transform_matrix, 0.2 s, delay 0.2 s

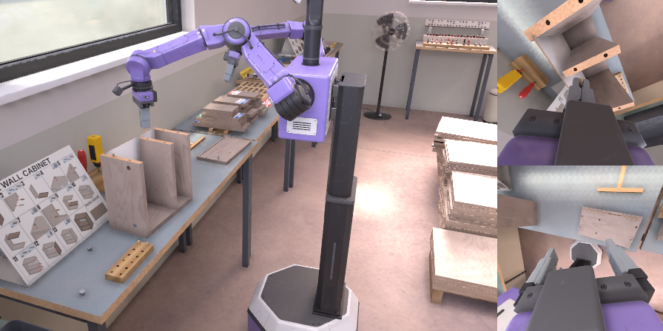R 463 -275 1171, 20 37 -91, 23 -92 -32, 94. L 573 328 1143, 0 1 -100, -69 72 1, 6. Base. Camera -160 1642 1663, 24 -88 -42, -96 -27 1
right matrix: 0.952 0.229 0.202 0.463 0.143 -0.919 0.366 -0.275 0.269 -0.320 -0.908 1.171; gripper: 0.094
left matrix: -0.722 -0.692 -0.002 0.573 -0.692 0.721 0.012 0.328 -0.007 0.010 -1.000 1.143; gripper: 0.006
base: 0.000 0.000 0.000

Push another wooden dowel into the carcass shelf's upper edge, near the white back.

right matrix: 0.952 0.228 0.202 0.463 0.143 -0.920 0.366 -0.274 0.269 -0.320 -0.908 1.172
left matrix: -0.750 -0.661 -0.001 0.577 -0.661 0.750 0.000 0.313 0.000 0.001 -1.000 1.134; gripper: 0.000
